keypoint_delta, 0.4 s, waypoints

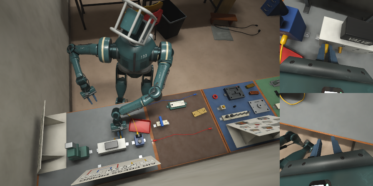R -317 1161 508, 30 86 -41, -79 -1 -61, 32. L -80 1169 227, 15 77 -62, -98 1 -22, 11. Base. Camera 1223, 5 89 46, 100 -5 0

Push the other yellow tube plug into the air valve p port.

R500501498500500501500500501 L500503507511493494490493490 B501500500
